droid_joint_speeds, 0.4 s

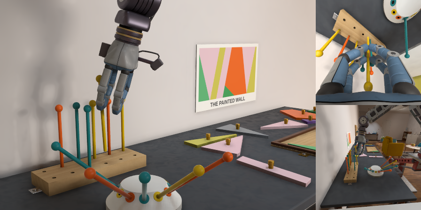R joints 92 45 80 17 45 -145, 302 -708 178, 20 -20 -96, 74 67 1, 0, tips 18 -6 146, 18 7 146, -18 9 147, -18 -11 147. Torso joints 429. Base. Camera 758 -49 326, -67 -72 -18, -74 68 0

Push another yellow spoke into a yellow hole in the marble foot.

[-0.49, -0.03, -0.18, -0.78, 0.72, 0.48, 1.00, 0.000, 0.000, 0.000, 0.000, 0.000, 0.000, 0.000, 0.000, 0.000, 0.000, 0.000, 0.000, 0.000, 0.000, 0.000, 0.000]
